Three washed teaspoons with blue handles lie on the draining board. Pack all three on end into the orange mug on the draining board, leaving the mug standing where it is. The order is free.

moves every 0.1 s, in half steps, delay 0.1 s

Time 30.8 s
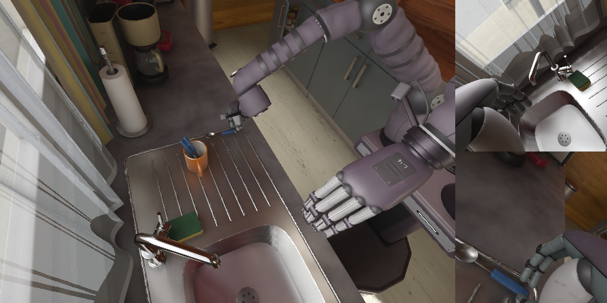C555 R513678404500600498473502596021t515525639i524561641m506561640r491532569l478532562e591566403 L554599294500600500593500537114t515524637i521391641m504391641r487390636l472389618e671539285

R499518499
hold
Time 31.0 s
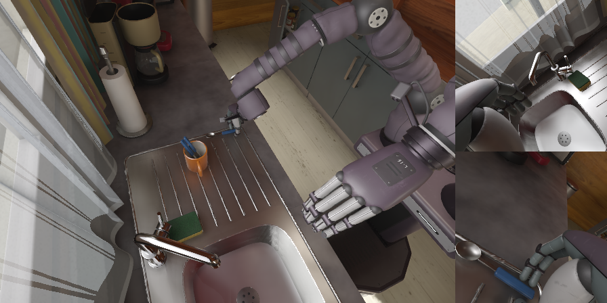C555 R513680404500600498473502596023t515523639i524560640m506562640r491532570l478532562e590567403 L554599294500600500593500537114t515524637i521391641m504391641r487390636l472389618e671539285

hold
Ri500502501
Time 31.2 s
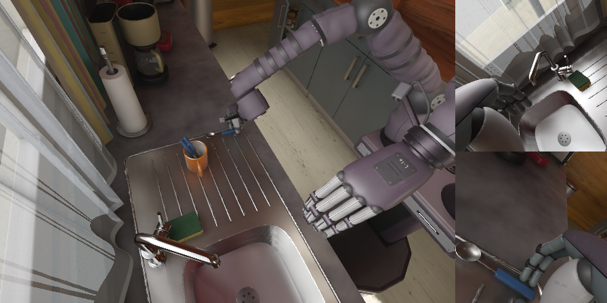C555 R513680404500600498473502596023t514522639i523560640m506562640r491532570l478532562e589567403 L554599294500600500593500537114t515524637i521391641m504391641r487390636l472389618e671539285

Rm501500500
hold
Ri500503501
Rt501505501i500497501m500496501
Rt501504500
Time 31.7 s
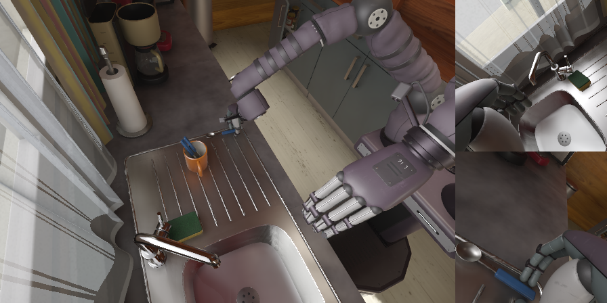C555 R513680404500600498473502596023t514523639i523560640m507561640r491532570l478532562e589567402 L554599294500600500593500537114t515524637i521391641m504391641r487390636l472389618e671539285

Rt501505500i501496500m500495500
Rt500506500i500495500m500494500
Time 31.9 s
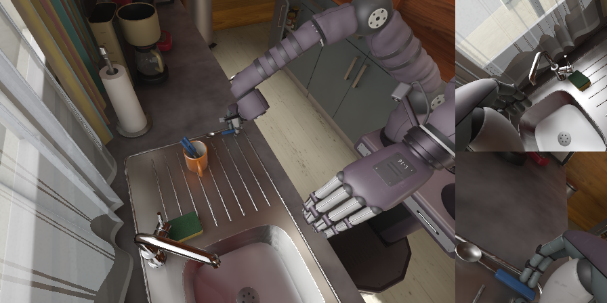C555 R513679404500600498473502596017t515526640i523558641m507558641r491532570l478532562e590567403 L554599294500600500593500537114t515524637i521391641m504391641r487390636l472389618e671539285

hold
Rt500504500i500496500m500495500
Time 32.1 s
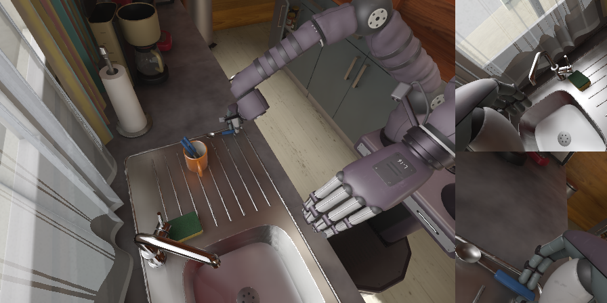C555 R513679404500600498473502596012t515528640i524555640m507555641r491532570l478532562e590567403 L554599294500600500593500537114t515524637i521391641m504391641r487390636l472389618e671539285

Rt501504499i500498500m500498499
Rt501513496i499495498m499494497r500500497l500500498
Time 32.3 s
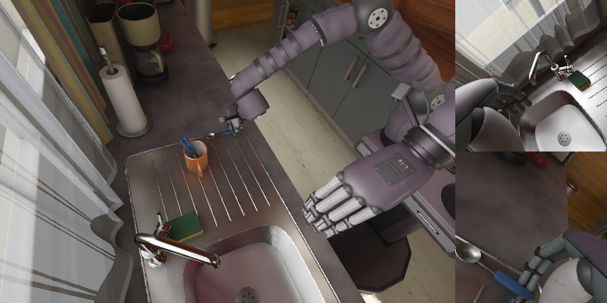C555 R513679404500600498473502596011t515528640i524554641m507553641r491532570l478532562e590567403 L554599294500600500593500537114t515524637i521391641m504391641r487390636l472389618e671539285

Rt502522493i498491496m499491495r500500496l500500497
R505506497t502524492i498490495m499489494
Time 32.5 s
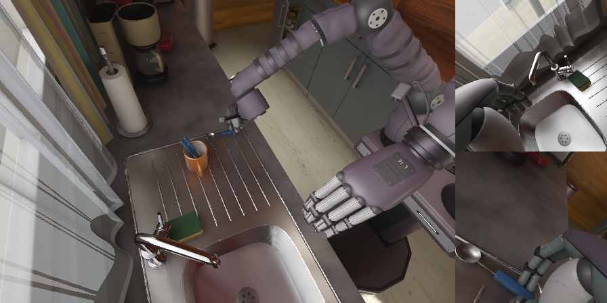C555 R512680404500600498473502596009t515529639i523554640m506553641r491532568l478532561e589567403 L554599294500600500593500537114t515524637i521391641m504391641r487390636l472389618e671539285

R505502497i498489495m499488494r500501496l500501497
R504494498500498497500l500501497
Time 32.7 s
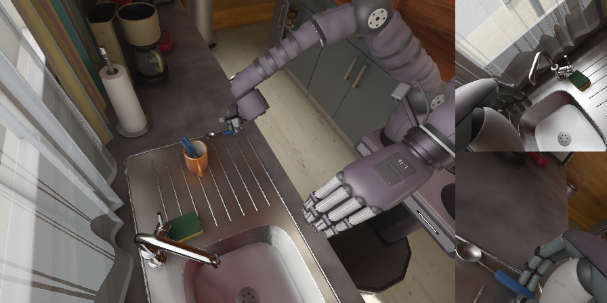C555 R513680404500600498473502596008t515530639i524554640m506553640r491533566l478532559e590567403 L554599294500600500593500537114t515524637i521391641m504391641r487390636l472389618e671539285

R501476496501496496500i498489496r500501497l500501497
R497452492504492493500r500501497l500501497
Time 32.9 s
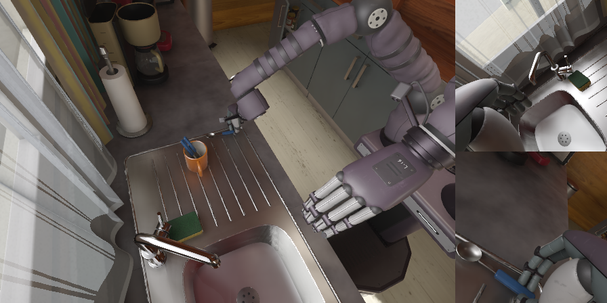C555 R513679404501600498472502596008t515530639i524553640m506553640r491533564l478533557e590567403 L554599294500600500593500537114t515524637i521391641m504391641r487390636l472389618e671539285

R489422485506484487500
R482400478510474480500r500501497l500501497
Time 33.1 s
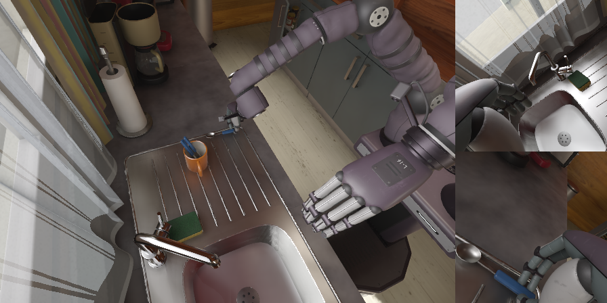C555 R512674403504600500469501595008t515530639i524553640m506553640r491534562l478533555e591566403 L554599294500600500593500537114t515524637i521391641m504391641r487390636l472389618e671539285

R472388468517464472500
R465384458522454466500r500501497l500501498
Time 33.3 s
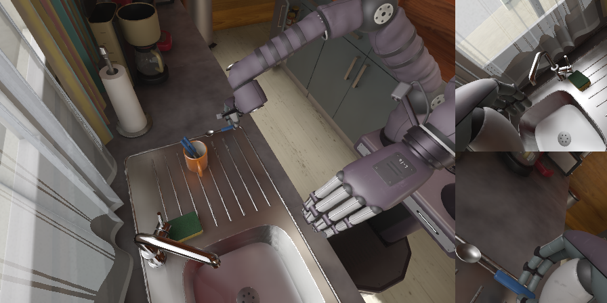C555 R510665402511599504461500592008t515530639i524553640m506553640r491535560l478534553e592565402 L554599294500600500593500537114t515524637i521391641m504391641r487390636l472389618e671539285

R457386446529448461500
R452392439533446460500r500502498l499501499
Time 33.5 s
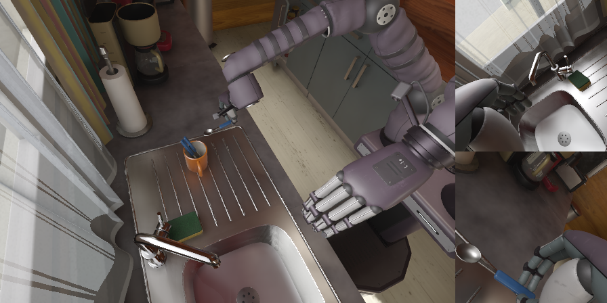C555 R507655398520597513448499585008t515530639i524553640m506553640r491535558l478535553e590566399 L554599294500600500593500537114t515524637i521391641m504391641r487390636l472389618e671539285

R448398432537444461500
R446406428539444465500
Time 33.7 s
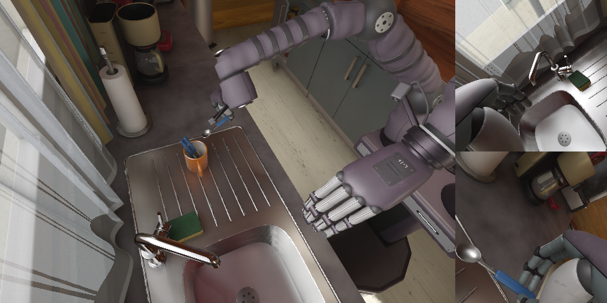C555 R503647394528592527435497576008t515530639i524553640m506553640r491537558l477535552e588569393 L554599294500600500593500537114t515524637i521391641m504391641r487390636l472389618e671539285

R444412424543444469500
R444422424545442473500
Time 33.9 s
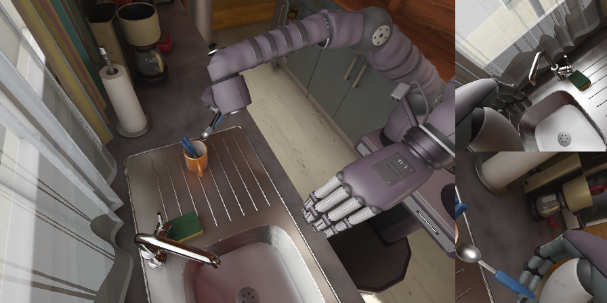C555 R498639388531586542423496564008t515530639i524553640m506553640r491537557l477535552e585573386 L554599294500600500593500537114t515524637i521391641m504391641r487390636l472389618e671539285

R446430423550442477500
R449440425551442481500
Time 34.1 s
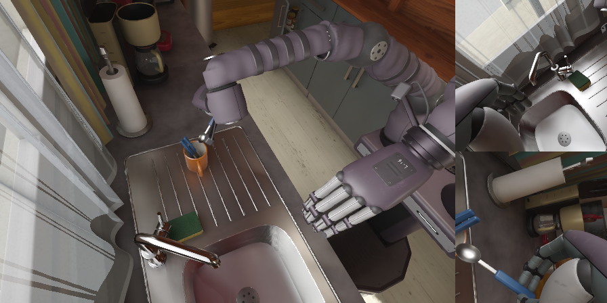C555 R494632383528577557414495550008t515530639i524553640m506553640r491537557l477535552e583578378 L554599294500600500593500537114t515524637i521391641m504391641r487390636l472389618e671539285

R453448429553442485500
R458456436552444490500
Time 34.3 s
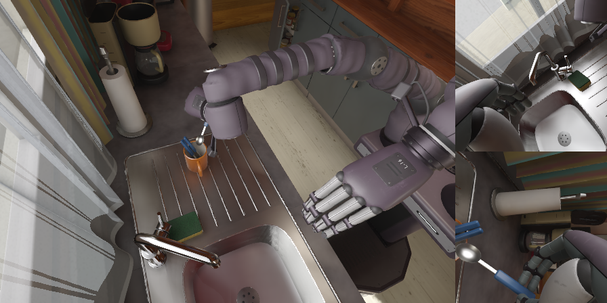C555 R489627378521566572406493534008t515530639i524553640m506553640r491537557l477535552e583581371 L554599294500600500593500537114t515524637i521391641m504391641r487390636l472389618e671539285

R464466441553442494500e523492443
R471478448554442499500
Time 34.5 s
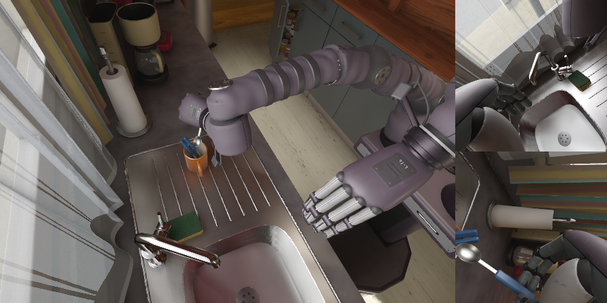C555 R485624373510554584402491518008t515530639i524553640m506553640r491537557l477535552e584581366 L554599294500600500593500537114t515524637i521391641m504391641r487390636l472389618e671539285

R480488459551444502500
R487496470546450506500
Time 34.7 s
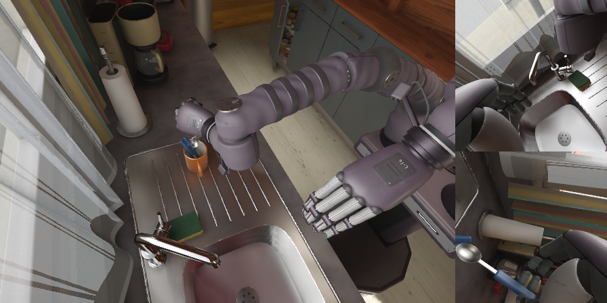C555 R482622369496540591401489500008t515530639i524553640m506553640r491537557l477535552e588578363 L554599294500600500593500537114t515524637i521391641m504391641r487390636l472389618e671539285

R493502481537460506500
R496504489527470505500
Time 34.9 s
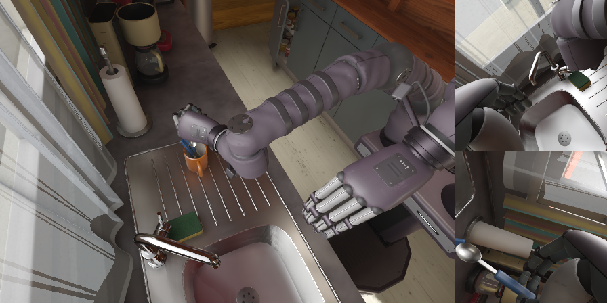C555 R480621368483529594402489486008t515530639i524553640m506553640r491537557l477535552e590575362 L554599294500600500593500537114t515524637i521391641m504391641r487390636l472389618e671539285

R501504493516480503500
hold
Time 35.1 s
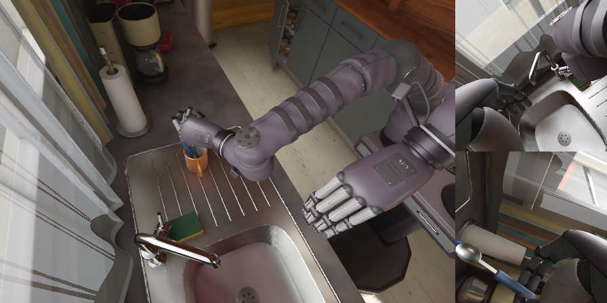C555 R479621367476523594403489478008t515530639i524553640m506553640r491537557l477535552e592573361 L554599294500600500593500537114t515524637i521391641m504391641r487390636l472389618e671539285

hold
hold
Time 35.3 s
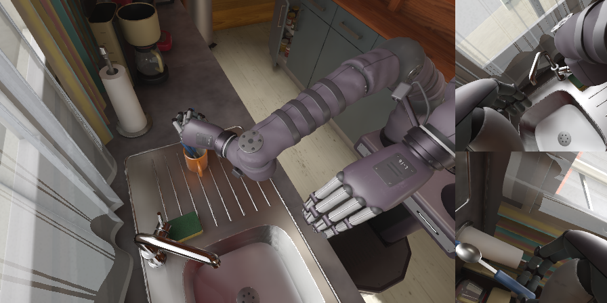C555 R480621367474522594404489476008t515530639i524553640m506553640r491537557l477535552e592573361 L554599294500600500593500537114t515524637i521391641m504391641r487390636l472389618e671539285

Ri497488495
hold
hold
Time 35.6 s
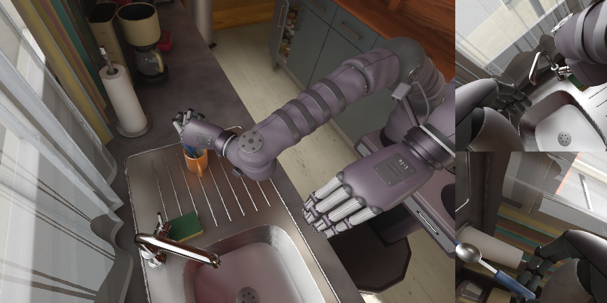C555 R480622367474522594403489476008t515530639i523553640m506553640r491537557l477535552e592573361 L554599294500600500593500537114t515524637i521391641m504391641r487390636l472389618e671539285

R501500501501504501500
R500502500501510501500
R500506500501520501500
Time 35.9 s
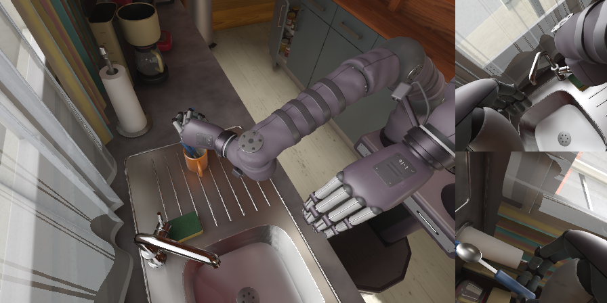C555 R480622367475522594403488477008t515530639i523553640m506553640r491537557l477535552e591574360 L554599294500600500593500537114t515524637i521391641m504391641r487390636l472389618e671539285

R500510497500528500500
R498524496500532500500
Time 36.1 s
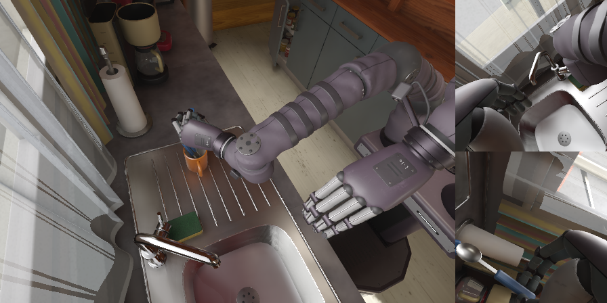C555 R480622367481521596402488483008t515530639i523553640m506553640r491537557l477535552e589578359 L554599294500600500593500537114t515524637i521391641m504391641r487390636l472389618e671539285

R500538494500532500500
R500558497500526500500
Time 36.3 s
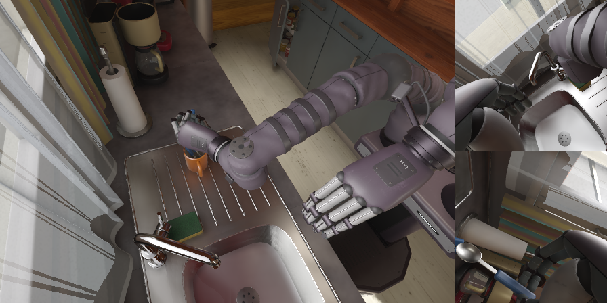C555 R480624366490521597401488492008t515530639i523553640m506553640r491537557l477535552e586586356 L554599294500600500593500537114t515524637i521391641m504391641r487390636l472389618e671539285

R501574499500518500500
R501590499
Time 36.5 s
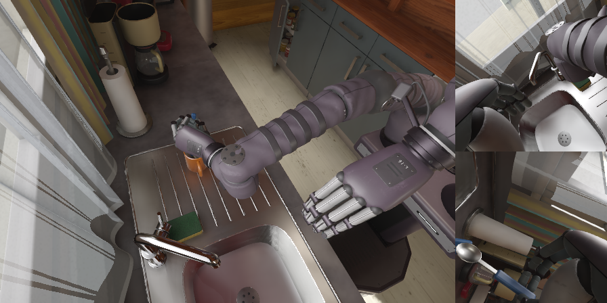C555 R480629366497522598401488500008t515530639i523553640m506553640r491537557l477535552e584594354 L554599294500600500593500537114t515524637i521391641m504391641r487390636l472389618e671539285

R501596499
R501594499
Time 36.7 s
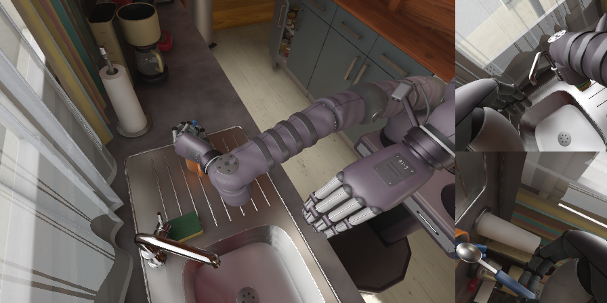C555 R480637366500522598401489502008t515530639i523553640m506553640r491537557l477535552e582600353 L554599294500600500593500537114t515524637i521391641m504391641r487390636l472389618e671539285

R501582499t501523493m500489495
R501564499
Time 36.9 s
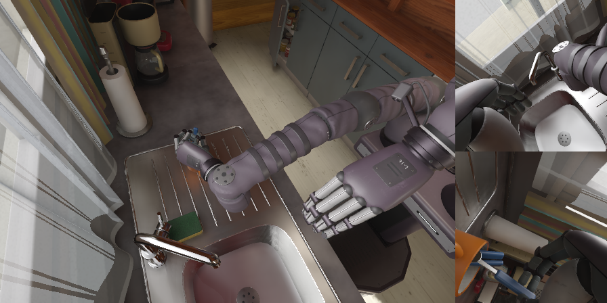C555 R480645366500521598401489502008t515530639i523553640m506553640r491537557l477535552e581605352 L554599294500600500593500537114t515524637i521391641m504391641r487390636l472389618e671539285

R501546501
R501528501
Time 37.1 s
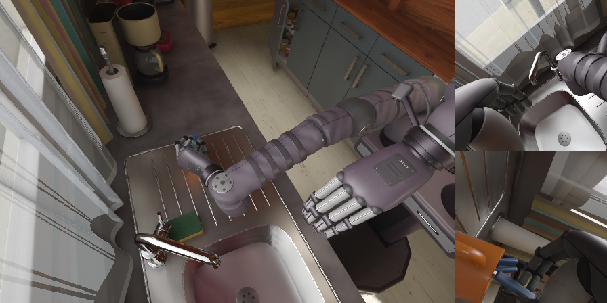C555 R480650365500521598401488502008t514530639i523553640m506553641r491537557l477535552e581608352 L554599294500600500593500537114t515524637i521391641m504391641r487390636l472389618e671539285

R503516500
R503508500
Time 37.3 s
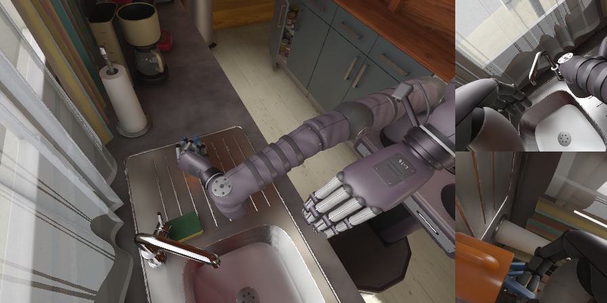C555 R479653366500521598401488502008t514530640i523553640m506553641r491537557l477535552e580609352 L554599294500600500593500537114t515524637i521391641m504391641r487390636l472389618e671538285

hold
hold
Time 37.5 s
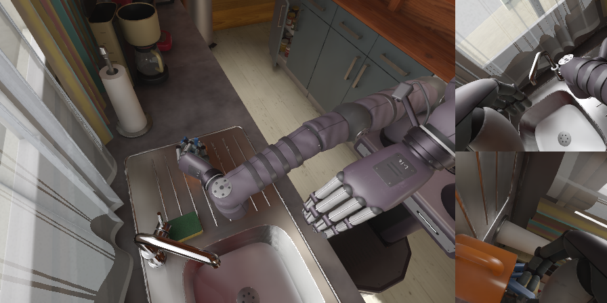C555 R480653365500521598401488502008t514530640i523553640m506553641r491537557l477535552e580610352 L554599294500600500593500537114t515524637i521391641m504391641r487390636l472389618e671539285

hold
hold
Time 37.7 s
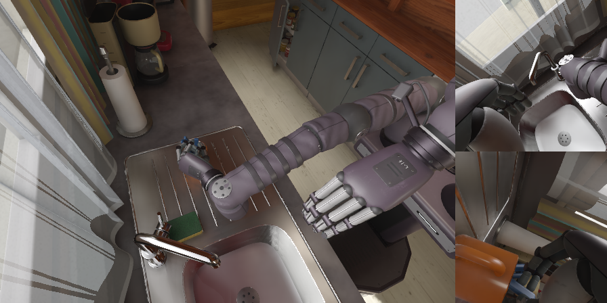C555 R479654365500521598401488502008t514530640i523553640m506553641r491537557l477535552e580610352 L554599294500600500593500537114t515524637i521391641m504391641r487390636l472389618e671539285

R503496500t502519494i498490496m499490495
R503496497t501508498i499496498m500496498
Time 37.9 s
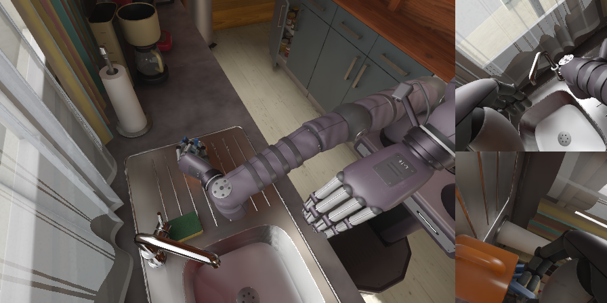C555 R479654365500521598401488502008t514530640i523553640m506553641r491537557l477535552e580610352 L554599294500600500593500537114t515524637i521391641m504391641r487390636l472389618e671539285

R502494494t500499500i500501500m500501500
R503490487t500497500i500503500m500503500
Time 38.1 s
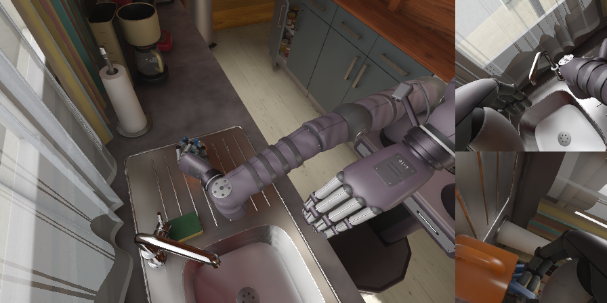C555 R479653365500521598401488502010t514529640i523554640m506554641r491537557l477535552e580610352 L554599294500600500593500537114t515524637i521391641m504391641r487390636l472389618e671539285

R504478474t500496500i500505500m500505500
R505464461t500487500i501514500m500515500r500498504l501498504
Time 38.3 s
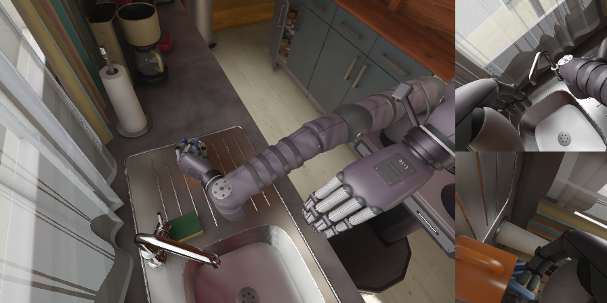C555 R479653364500521598401488502014t514527640i523556640m506556641r491537557l477535552e581611351 L554599294500600500593500537114t515524637i521391641m504391641r487390636l472389618e671539285

R504442450t501482500i500518501m500519500r500496508l501497506
R502428449i500514500m500514499r500496508l501497507
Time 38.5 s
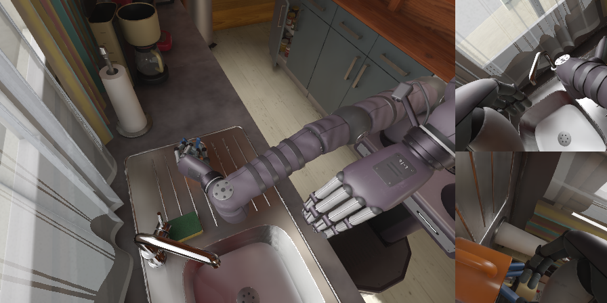C555 R480650361500521598401488502030t514520640i524564640m506565641r491535560l477534554e581612350 L554599294500600500593500537114t515524637i521391641m504391641r487390636l472389618e671539285

R503430460t501493500r500499507l500499506
R503442476m500501500r500499505
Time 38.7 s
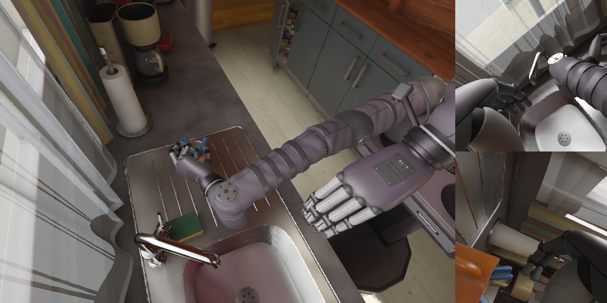C555 R480644356500522598401488502049t515510640i523573641m506574640r491533566l478532559e582615348 L554599294500600500593500537114t515524637i521391641m504391641r487390636l472389618e671539285

R505454488l500500503
R504458496e497536503 Le499500501
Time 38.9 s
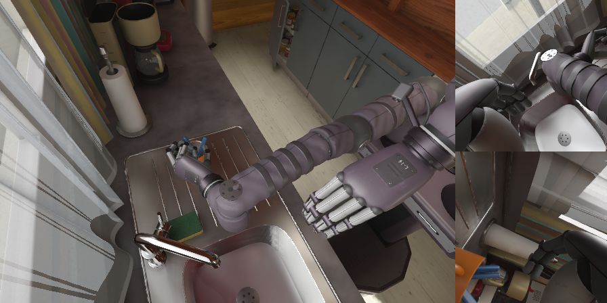C555 R479639354500522598401488502050t515509640i523574640m506575640r491532569l478532561e582617347 L554599294500600500593500537114t515524637i521391641m504391641r487390636l472389618e671539285

R505460491e497536500
R506464490e501528493
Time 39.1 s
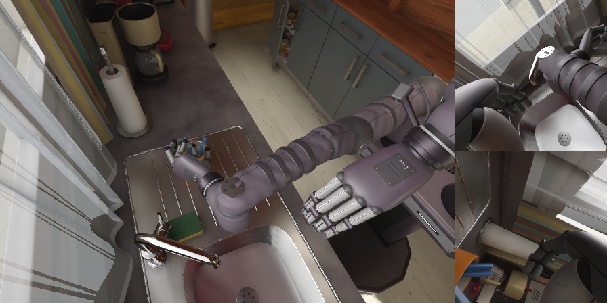C555 R480636354500521598401489503050t515509640i523574640m506575641r491532570l478532563e582620347 L554599294500600500593500537114t515524637i521391641m504391641r487390636l472389618e671538285

R506472490e508510491
Re506500490
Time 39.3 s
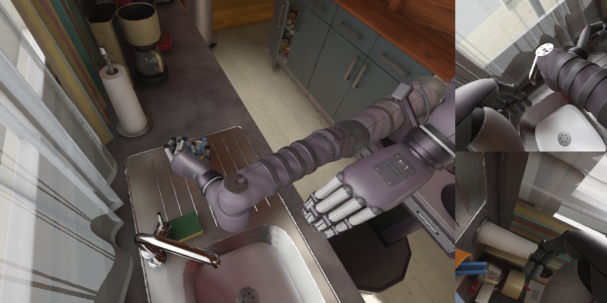C555 R480633352500521598401488502050t515509640i523574640m506575641r491532570l478532563e583621346 L554599294500600500593500537114t515524637i521391641m504391641r487390636l472389618e671539286

hold
hold
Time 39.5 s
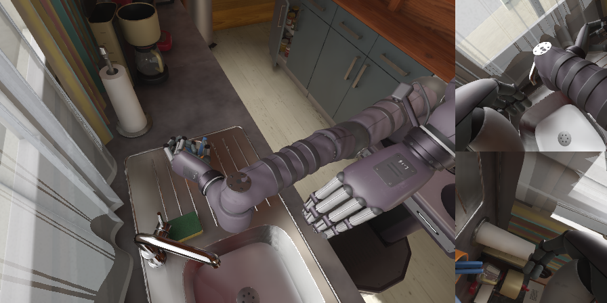C555 R480632352499522598401488502050t515509640i523574640m506575641r491532570l478532563e583621346 L554599294500600500593500537114t515524637i521391641m504391641r487390636l472389618e671538286

hold
hold
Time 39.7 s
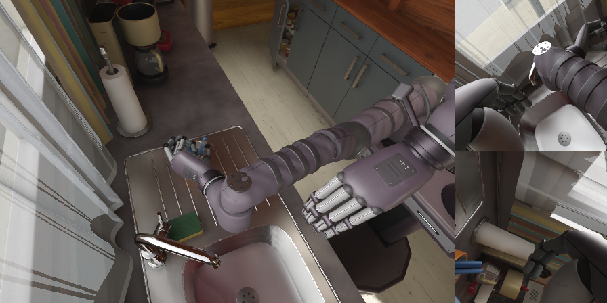C555 R480632352499521598401488502050t515509640i523574640m506575641r491532570l478532563e583621346 L554599294500600500593500537114t515524637i521391641m504391641r487390636l472389618e671538286

hold
hold
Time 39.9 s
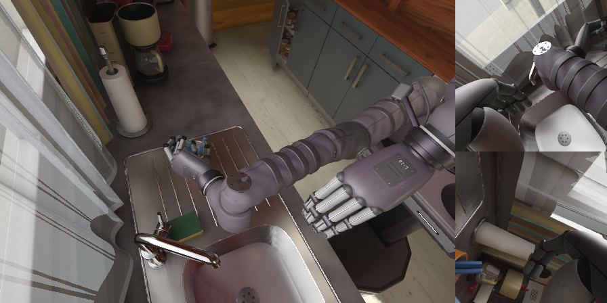C555 R480632352499521598401488502050t515509640i523574640m506575641r491532570l478532563e583621346 L554599294500600500593500537114t515524637i521391641m504391641r487390636l472389618e671538286

hold
hold
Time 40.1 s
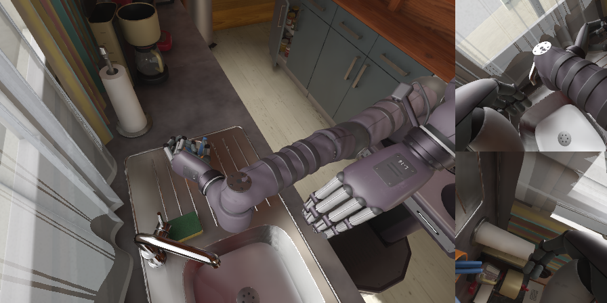C555 R480632352499521598401488502050t515509640i523574640m506575641r491532570l478532563e583621346 L554599294500600500593500537114t515524637i521391641m504391641r487390636l472389618e671538286

hold
hold
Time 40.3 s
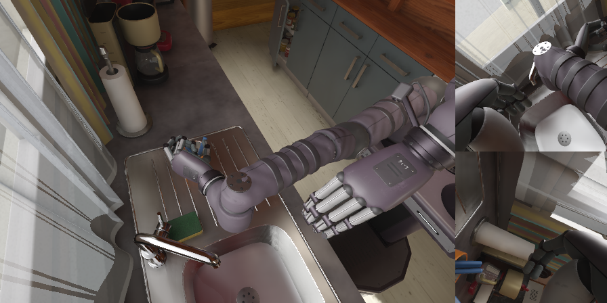C555 R480632352499521598401488502050t515509640i523574640m506575641r491532570l478532563e583621346 L554599294500600500593500537114t515524637i521391641m504391641r487390636l472389618e671538286

done
